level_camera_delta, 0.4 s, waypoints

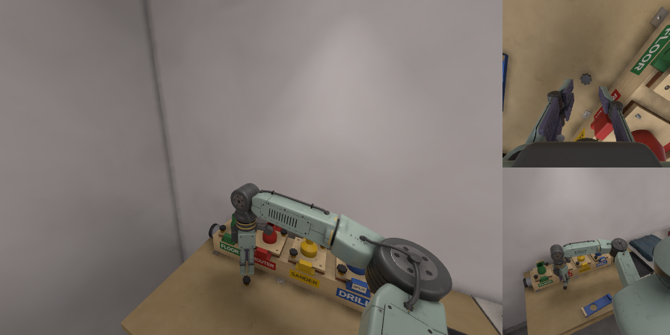R -16 474 450, 0 100 0, -7 0 100, 44. Base. Camera 570, 0 29 96, 100 0 0

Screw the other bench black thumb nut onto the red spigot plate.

R499563499500500500500 B500500500
